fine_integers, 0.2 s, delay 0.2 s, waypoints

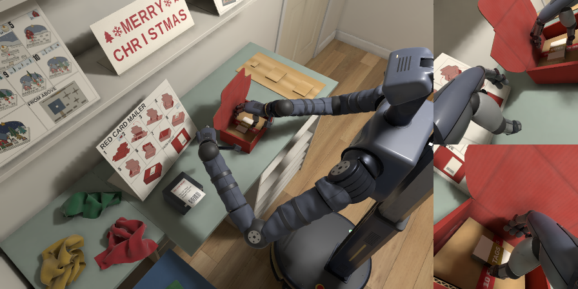R 582 -7 928, 32 5 -95, 94 12 32, 72, tips 16 3 125, 20 90 126, 4 90 126, -12 90 122, -28 92 108. L 595 226 984, 20 -22 -96, -65 70 -30, 72, tips 15 -4 125, 24 -91 125, 7 -91 125, -10 -40 66, -21 -39 60. Base. Camera 82 852 2033, 37 -48 -79, -79 -61 0
58176,-695,92789,19149,21868,3647,7211,1562,286,12473,2045,9014,12584,390,8982,12556,-1205,9049,12192,-2803,9166,10839,59461,22592,98424,-10912,28026,-4277,7234,1481,-357,12465,2405,-9075,12499,682,-9107,12473,-974,-3996,6592,-2141,-3896,5959,0,0,0

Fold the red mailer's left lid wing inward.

59419,-1002,94189,17058,20446,6832,7363,1567,145,12464,2040,9125,12574,395,9117,12548,-1201,9167,12181,-2781,9292,10838,62358,22922,98424,-10742,28241,-3752,7271,1481,-328,12463,2446,-9056,12490,679,-9120,12473,-980,-3996,6556,-2123,-3897,5963,-29,0,-2
